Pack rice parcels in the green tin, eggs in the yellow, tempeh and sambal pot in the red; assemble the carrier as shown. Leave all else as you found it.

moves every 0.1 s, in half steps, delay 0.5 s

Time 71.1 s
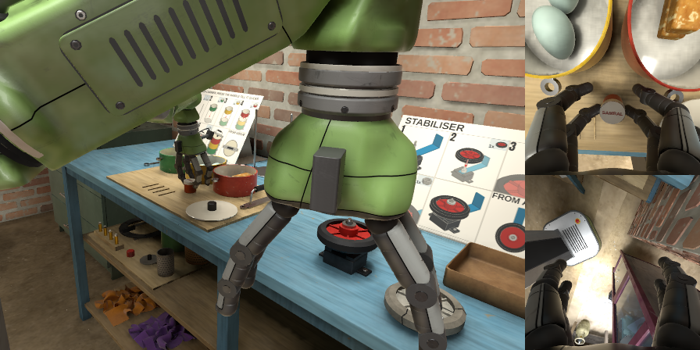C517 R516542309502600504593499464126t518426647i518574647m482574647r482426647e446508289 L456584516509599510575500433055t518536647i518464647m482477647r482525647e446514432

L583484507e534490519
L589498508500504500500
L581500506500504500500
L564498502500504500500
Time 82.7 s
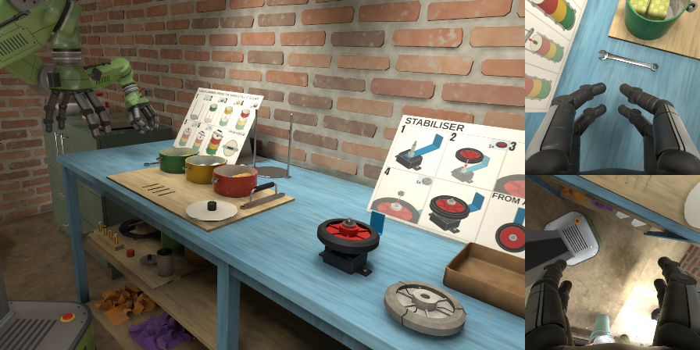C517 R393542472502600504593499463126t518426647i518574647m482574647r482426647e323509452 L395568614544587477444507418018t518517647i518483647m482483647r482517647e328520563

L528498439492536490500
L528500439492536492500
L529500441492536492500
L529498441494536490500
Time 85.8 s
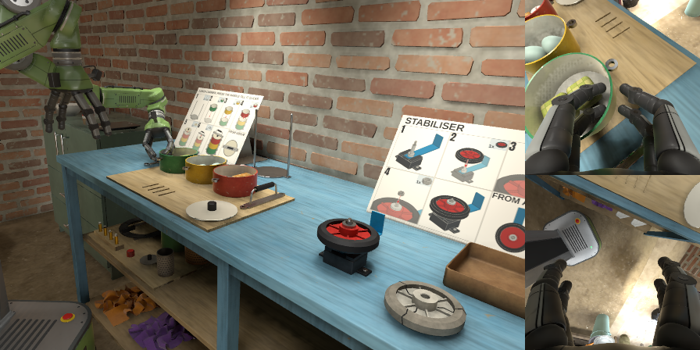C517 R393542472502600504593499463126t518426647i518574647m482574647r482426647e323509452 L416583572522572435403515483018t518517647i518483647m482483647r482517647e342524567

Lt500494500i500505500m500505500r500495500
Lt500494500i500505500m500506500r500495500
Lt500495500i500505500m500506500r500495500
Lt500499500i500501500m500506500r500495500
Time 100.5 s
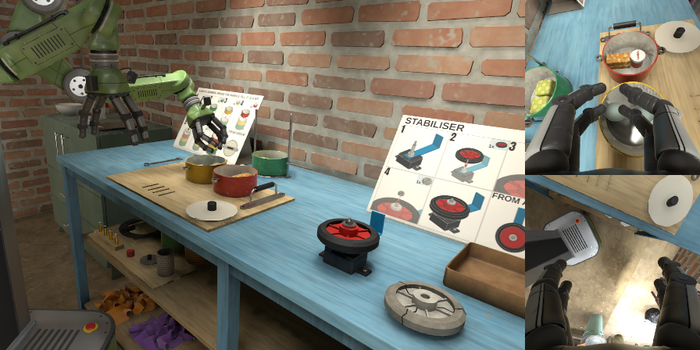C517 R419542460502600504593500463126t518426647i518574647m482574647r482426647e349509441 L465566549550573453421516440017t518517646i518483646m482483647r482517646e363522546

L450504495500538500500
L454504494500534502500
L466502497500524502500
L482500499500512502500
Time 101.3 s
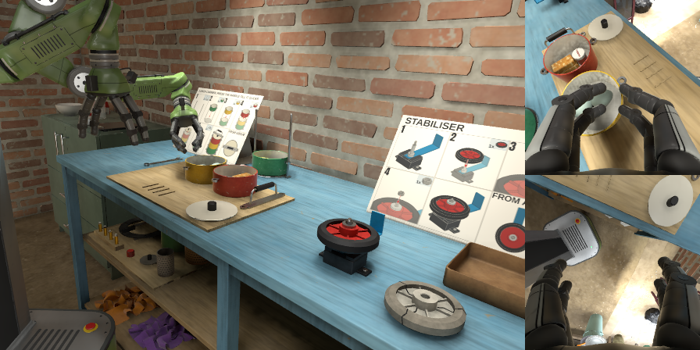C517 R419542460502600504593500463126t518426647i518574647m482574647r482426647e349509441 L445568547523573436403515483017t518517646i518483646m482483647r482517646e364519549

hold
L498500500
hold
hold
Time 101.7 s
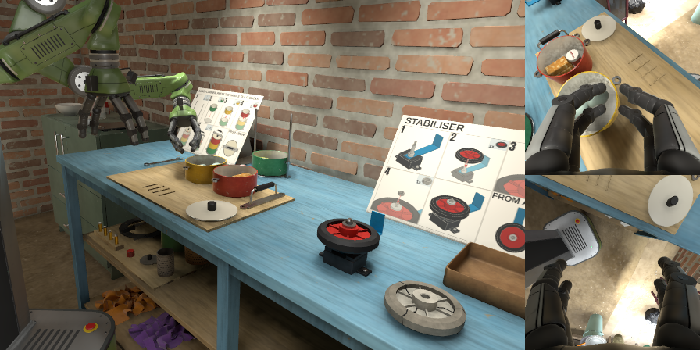C517 R419542460502600504593499463126t518426647i518574647m482574647r482426647e349509441 L444568547521573435402515484017t518517646i518483646m482483647r482517646e364519549

L499500498
hold
L498502500
L496520499
L494542499500502498500
L496552499
L498552500
L498546500
L498534500
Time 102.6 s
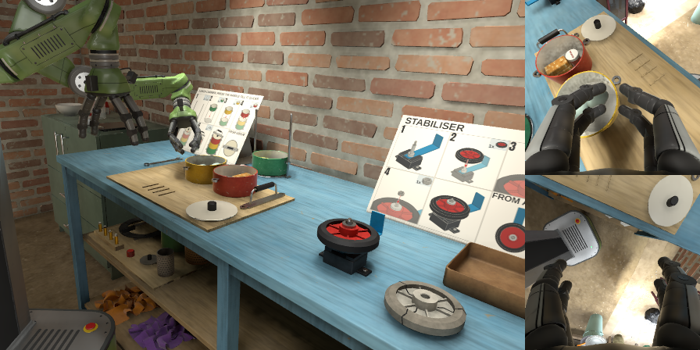C517 R419542460502600504593499463126t518426647i518574647m482574647r482426647e349509441 L444571547521573435402515484017t518517646i518483646m482483647r482517646e364520549

L498518500
L498504500
hold
hold
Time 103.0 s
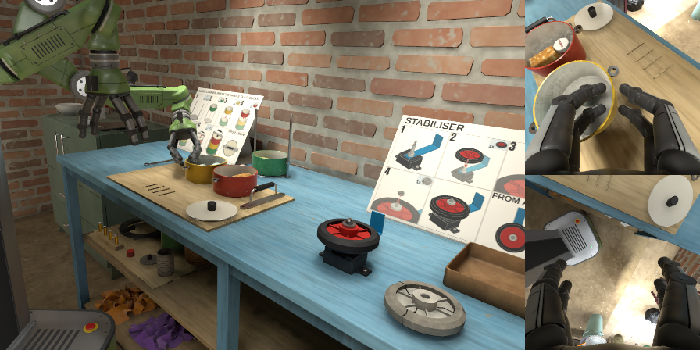C517 R419542460502600504593499463126t518426647i518574647m482574647r482426647e349509441 L444581547521573435402515485017t518517646i518483646m482483647r482517646e365524550

Lt500497500i500502500m500503500r500498500
Lt500495500i500504500m500506500r500495500
Li500504500
L498500500t500495500i500505500m500506500r500495500
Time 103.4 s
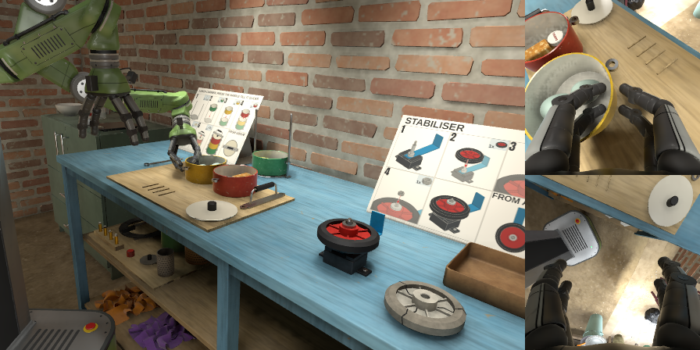C517 R419542460502600504593499463126t518426647i518574647m482574647r482426647e349509441 L444583547521573435402515485017t518517646i518483646m482483647r482517646e365524550

Lt500495500i500505500m500506499r500495500
Lt500495500i500505500m500506499r500495500
Lt500495500i500505500m500506500r500495500
Lt500496500i500505500m500505500r500498500
Lt500494497i500509496m500508496r500491496
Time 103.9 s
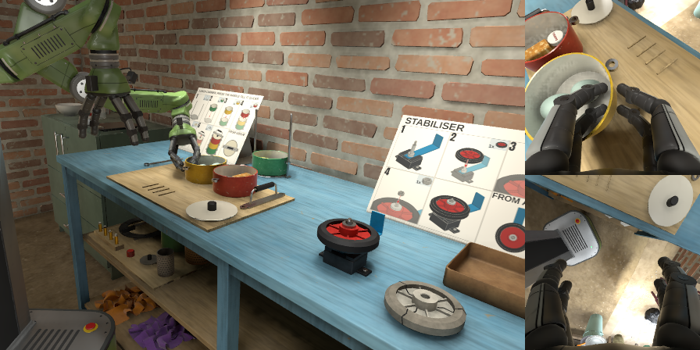C517 R419542460502600504593500463126t518426647i518574647m482574647r482426647e349509441 L444583547521573435402516485008t518512646i518487646m482488647r482513647e365524550

Lt500482490i500527484m500526484r500473484
Lt500471480i500541469m500539469r500459469
Lt500471480i500541468m500540469r500458468
Lt500477486i500534477m500532478r500466478
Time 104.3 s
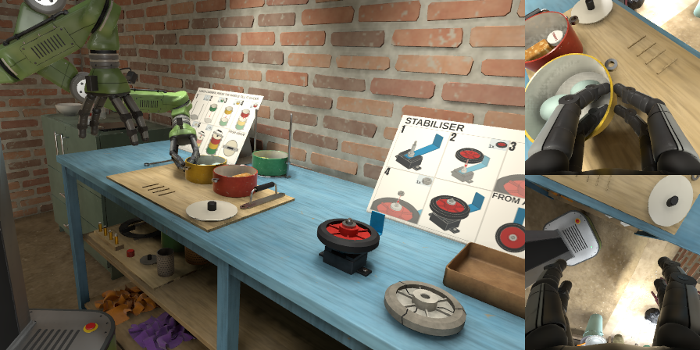C517 R419542460502600504593499463126t518426647i518574647m482574647r482426647e349509441 L444583547521573435402516485001t518507647i518491647m482492647r482509647e365524550

Lt500478486i500535476m500532478r500466478
L498494500t500475483i500539471m500536473r500462473
L498480500500498500500t500472480i500542466m500539468r500459468e498502500
L500460500t500471479i500543464m500541466r500457466
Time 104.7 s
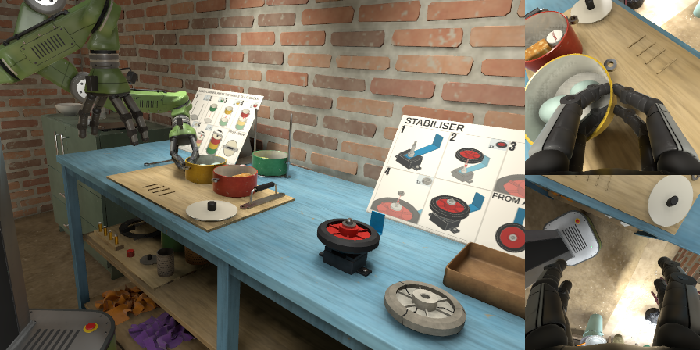C517 R419542460502600504593500463126t518426647i518574647m482574647r482426647e349509441 L444584547521573435402515485000t518505645i518492646m482494645r482507645e365524550

L500438500
L500424500498498500500
L513420499498488500500
L526428496500476498500
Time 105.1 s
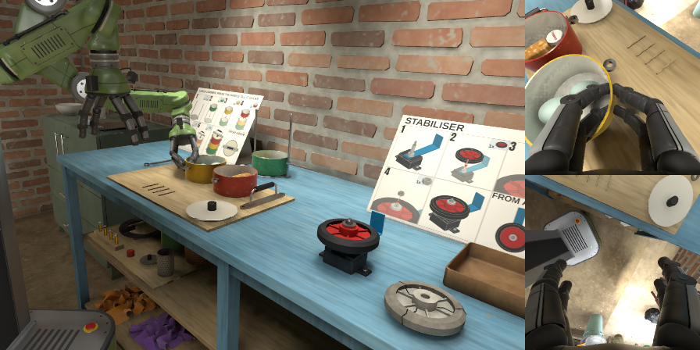C517 R419542460502600504593500463126t518426647i518574647m482574647r482426647e349509441 L444582547521573435402514485000t518504645i518492646m482494645r482507645e365524550

L536448495500468498500
L541466494499464498500
L543478494499462498500
L543482494500462498500
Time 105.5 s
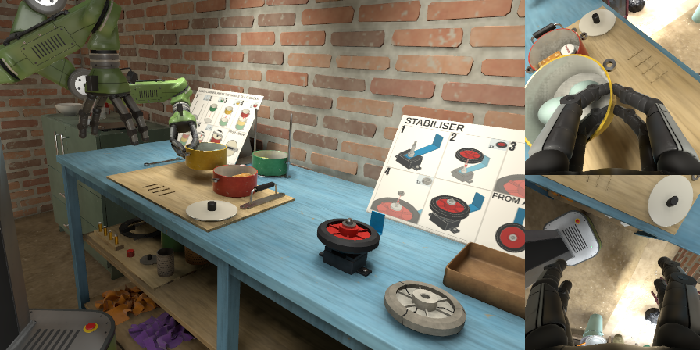C517 R419542460502600504593500463126t518426647i518574647m482574647r482426647e349509441 L446566547525573437403514478000t519504645i518492646m482495645r482507645e363520549

L543482494500462498500
L543482492500462498500
L543484492501460496500
L543484492503460497500
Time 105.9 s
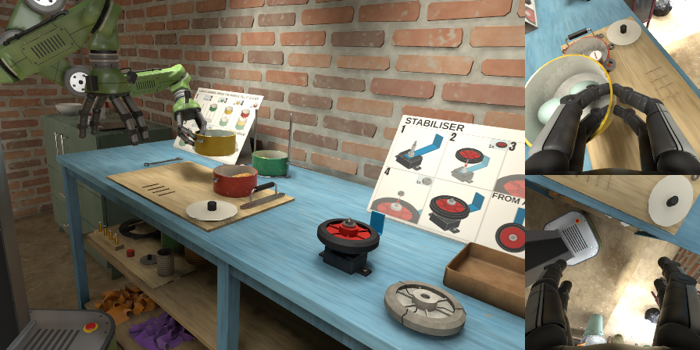C517 R419542460502600504593500463126t518426647i518574647m482574647r482426647e349509441 L455560546540573445412514454000t519504645i518492646m482495645r482507645e361519547

L543482492502460499500
L545482493500460498500
L545482495501462496500
L543482494503462497500
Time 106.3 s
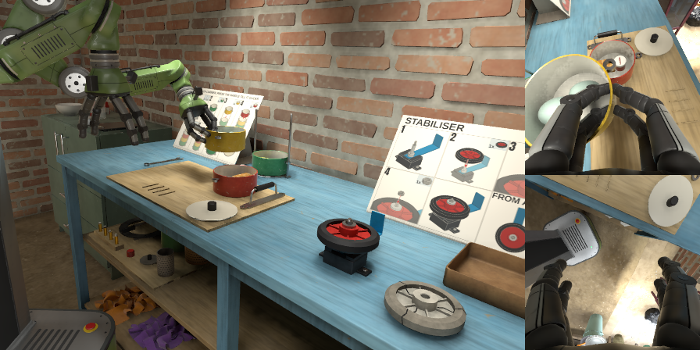C517 R419542460502600504593500463126t518426647i518574647m482574647r482426647e349509441 L464557545553573457426514434000t519504645i518492646m482495645r482507645e360520544

L545482493502460499500
L545484493502460499500
L545482493503460497500
L543482492503462497500
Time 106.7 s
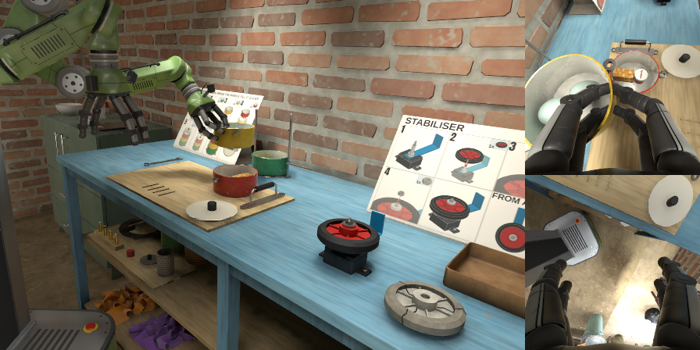C517 R419542460502600504593500463126t518426647i518574647m482574647r482426647e349509441 L476554544563573476451514414000t519504645i518492646m482495645r482507645e361520543

L543482492502462499500
L545482493502460499500
L550482496502460499500
L553480501502462499500
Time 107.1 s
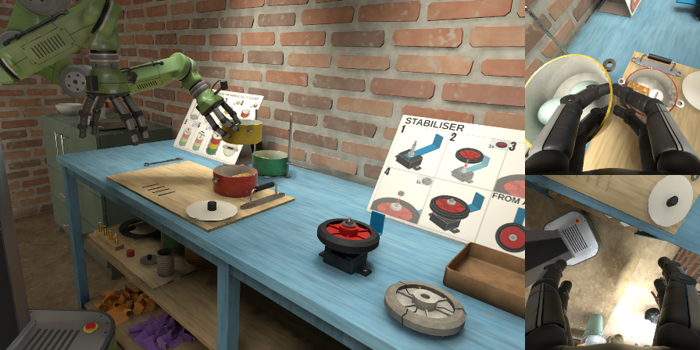C517 R419542460502600504593499463126t518426647i518574647m482574647r482426647e349509441 L485552543568573493474514404000t519504645i518492646m482495645r482507645e367518541

L552480515502470499500
L549480527502478499500
L541484535502488500500
L530486535
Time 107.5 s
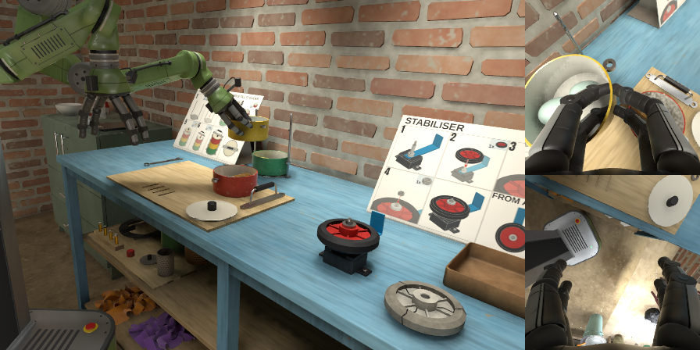C517 R419542460502600504593499463126t518426647i518574647m482574647r482426647e349509441 L495549543567573512502515401000t519504645i518492646m482495645r482507645e377515538

L515490522
hold
L496496501
L496496499502500499500
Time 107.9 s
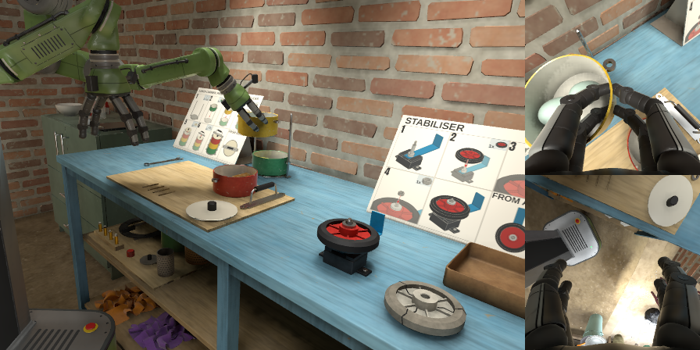C517 R419542460502600504593499463126t518426647i518574647m482574647r482426647e349509440 L507545548564573524519515403000t519504645i518492646m482495645r482507645e389510537

hold
hold
Lt499472480m501540467
hold
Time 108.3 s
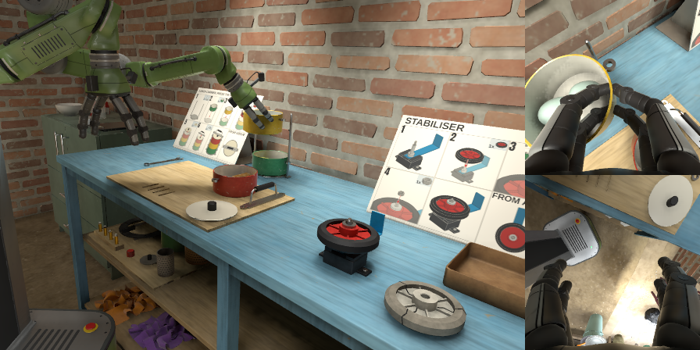C517 R419542460502600504593499463126t518426647i518574647m482574647r482426647e349509440 L508545550564573524519515403000t519504645i518492646m482495645r482507645e391509538

L498496501
L498494501502500500500
hold
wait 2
L505482514502506500500
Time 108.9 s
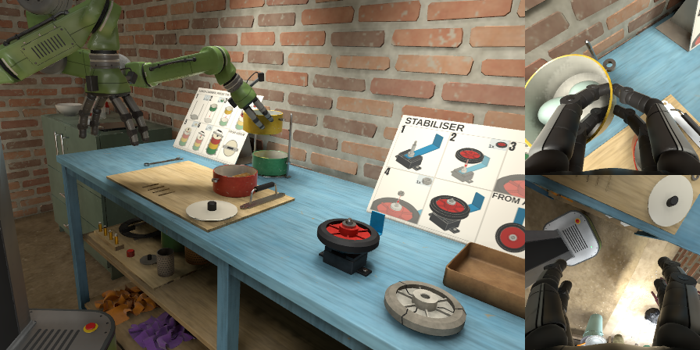C517 R419542460502600504593500463126t518426647i518574647m482574647r482426647e349509441 L508545550564573524519515403000t518504645i518492646m482495645r482507645e391509538

L515468531502510500500
L523466541500510500500
L524480543500508500500i501544463
L521492538
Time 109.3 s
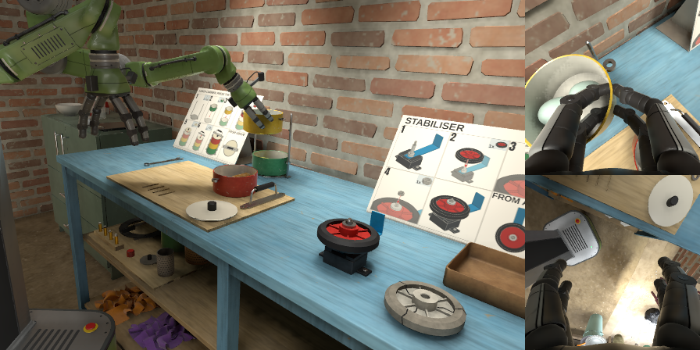C517 R419542460502600504593500463126t518426647i518574647m482574647r482426647e349509440 L508545550564573524519515403000t518504645i518492646m482495645r482507645e392509538

L515504529
L506512516
L499518504
L496524499
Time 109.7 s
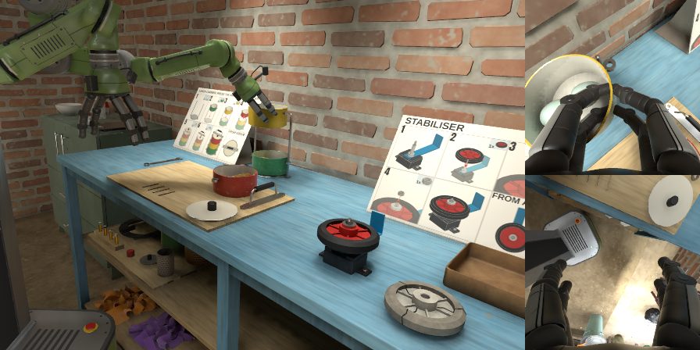C517 R419542460502600504593499463126t518426647i518574647m482574647r482426647e349509440 L513539558565573520512515402000t518504645i518492646m482495645r482507645e396505542

L495524497
L496508499
L496502499
hold
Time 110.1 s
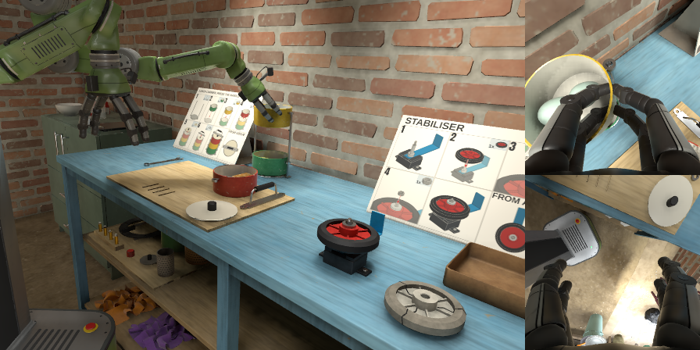C517 R419542460502600504593499463126t518426647i518574647m482574647r482426647e348509441 L516543562565573519512515402000t518504645i518492646m482495645r482507645e398505544

hold
hold
hold
L496520499
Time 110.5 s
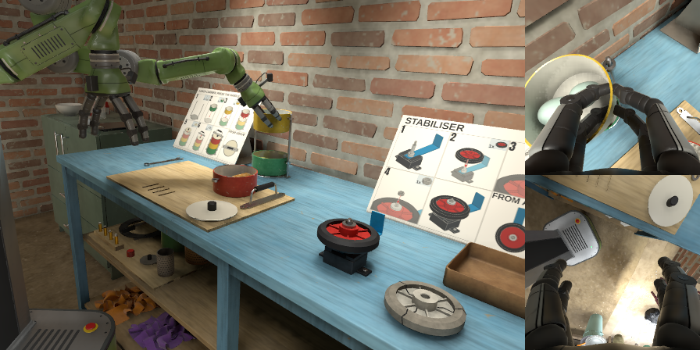C517 R419542460502600504593500463126t518426647i518574647m482574647r482426647e349509440 L516546562565573519512515402000t518504645i518492646m482495645r482507645e398506543

L496544499
L496560499502502500500
L496558499
L496556499
L496552499500500498500
L496540499
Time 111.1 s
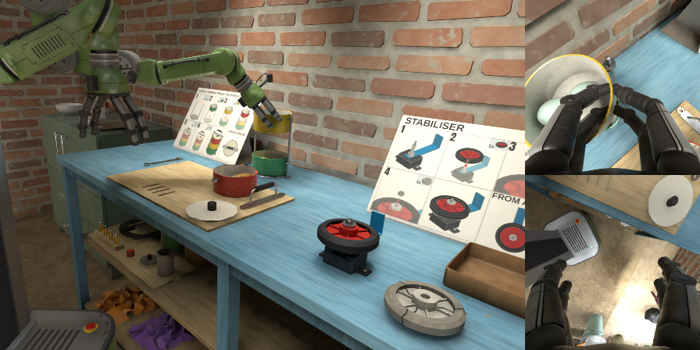C517 R419542460502600504593500463126t518426647i518574647m482574647r482426647e348509440 L516549562565573519512515402000t518504645i518492646m482495645r482507645e398508543

L496528499
L496518499
L496514499
hold
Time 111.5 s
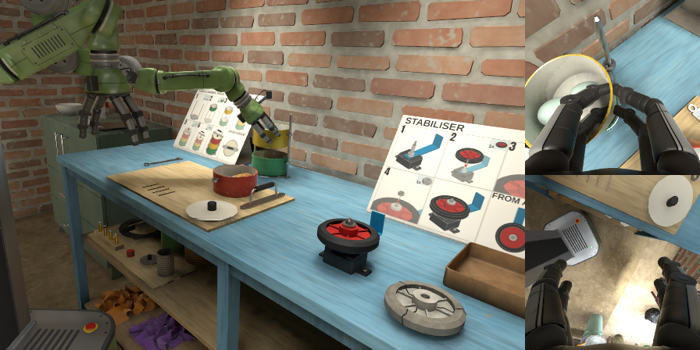C517 R419542460502600504593499463126t518426647i518574647m482574647r482426647e349509440 L516564562566573519511515402000t518504645i518492646m482495645r482507645e398512544

hold
hold
L498498500500502500500t500478487i501536474m501533477r501466477
Lt500492496i500514493m500513494r500487494
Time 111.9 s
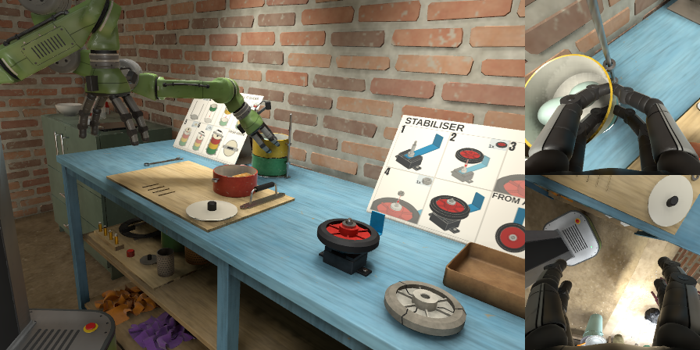C517 R419542460502600504593500463126t518426647i518574647m482574647r482426647e348509440 L516569562566573518511515402000t518504645i518492646m482495645r482507645e398513544

L496498499500500500500t500501500i500500501m500499500r500500501
Lt500501500i500499500m500499500r500501500
Lt500501500i500499500m500499500r500501500
Lt500502499i500499499m500499499r500502499
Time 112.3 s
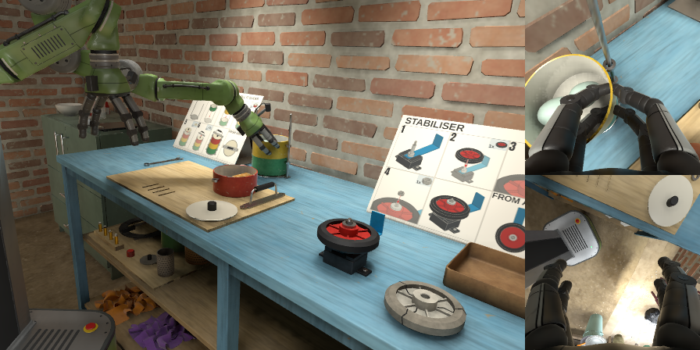C517 R419542460502600504593500463126t518426647i518574647m482574647r482426647e349509440 L516569562566573518510515402000t518504645i518492646m482495645r482507645e398513544

Lt500506499i500495499m500495499r500506499
Lt500509500i500492500m500491500r500509500
Lt500508501m500490501r500507501
Li500497500m500494501r500503501
L498494500t500502501m500498501
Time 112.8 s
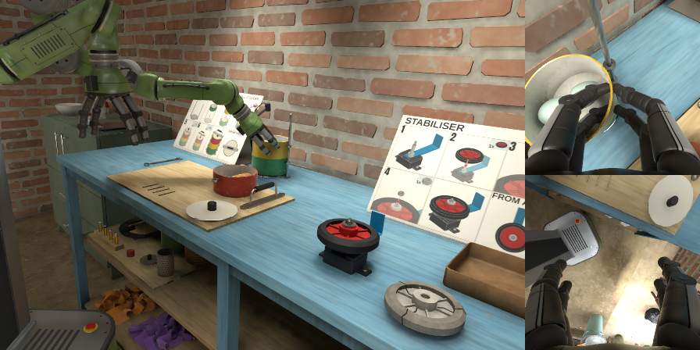C517 R419542460502600504593500463126t518426647i518574647m482574647r482426647e349509441 L516569562566573518510515402002t518507646i518489647m482492646r482510646e398513544

L498472500i500501500
L498448500
L495434495
L488432489
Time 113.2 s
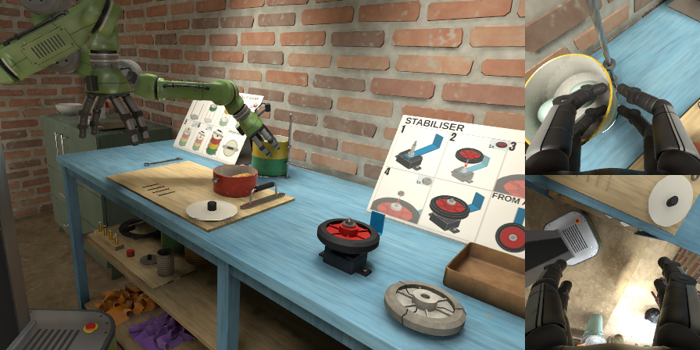C517 R419542460502600504593500463126t518426647i518574647m482574647r482426647e349509441 L515569562566573518510515402017t518516646i518483646m482483646r482517646e398513544

L471436470500504500500
L455446451500508500500
L447470447500518500500
L451492457500530500500
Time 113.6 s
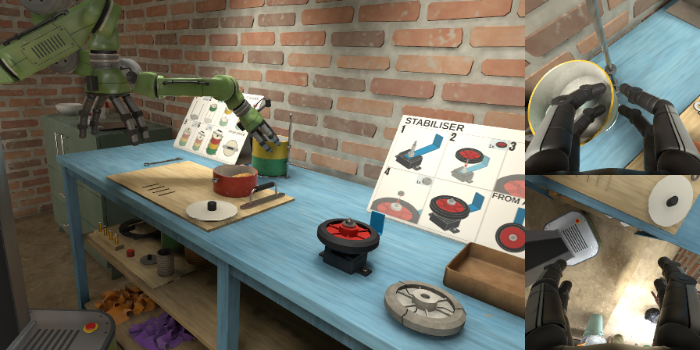C517 R419542460502600504593500463126t518426647i518574647m482574647r482426647e349509441 L515561562566573518511515402017t518517647i518483646m482483647r482517646e397511544

L457508464500536502500
L464514470500538502500e469522507
L467518475500538500500
L467518475500538500500
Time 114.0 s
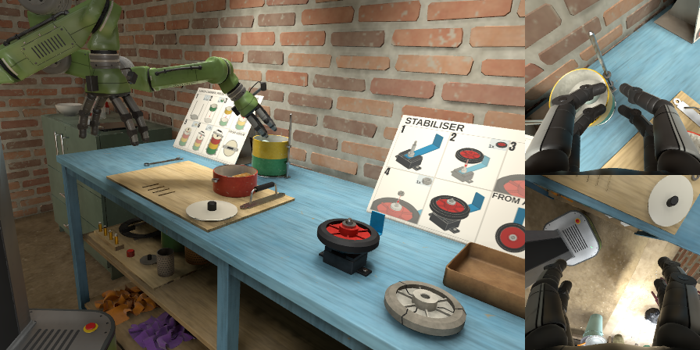C517 R419542460502600504593500463126t518426647i518574647m482574647r482426647e349509441 L509550555567573515506515401017t518517647i518483646m482483647r482517646e388512541

L468516473500538500500
L466516473500538500500
L466516473498538500500
L467516475498538500500
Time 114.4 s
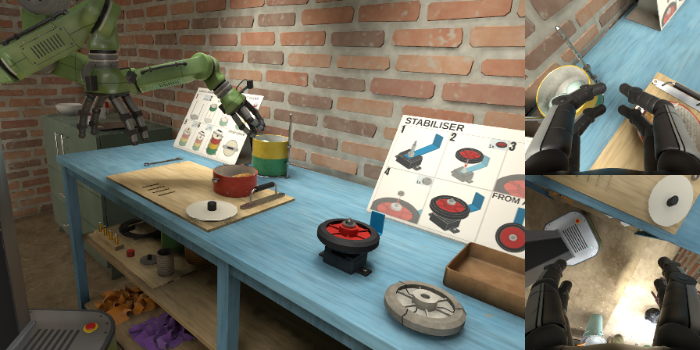C517 R419542460502600504593500463126t518426647i518574647m482574647r482426647e349510441 L500552547568573498481515403017t518517647i518483646m482483647r482517646e380516542

L467516475500538500500
L468516473500538500500
L470516474500538502500
L470516474500538502500
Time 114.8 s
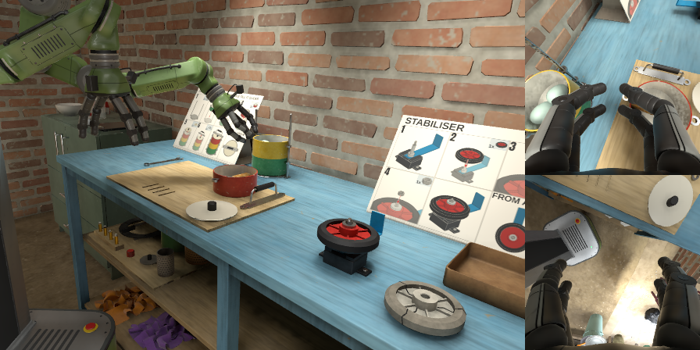C517 R419542460502600504593500463126t518426647i518574647m482574647r482426647e349510441 L493556541565573480455515412017t518517647i518483646m482483647r482517646e376518543

L468514473498538500500
L468516473498538500500
L468516473500538502500
L468514473500538502500
